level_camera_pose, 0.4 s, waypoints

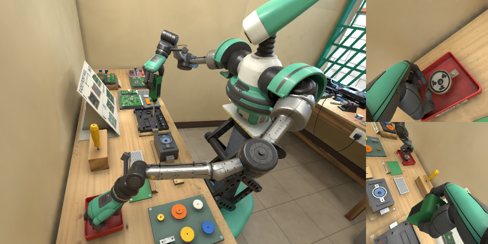R -90 346 792, 0 100 0, -58 0 -81, 36, tips 13 19 124, 23 70 125, 8 70 125, -10 43 56, -22 42 51. L -177 603 312, 1 100 1, 93 -1 37, 7, tips 18 -31 107, 18 -63 108, 6 -43 74, -10 -40 66, -22 -39 60. Base. Camera 630, 7 55 83, 99 -12 0
R478586448500600500442500419036t500500500i500500500m500500500r500500500l500500500 L456651328501600501593499537007t500500500i500500500m500500500r500500500l500500500 B500500500

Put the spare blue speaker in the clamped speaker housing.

R478586448500600500442500419021t505537488i498482494m498482493r500499500 L456651328501600501593499537000t500495500i501506500r500501500l501500499
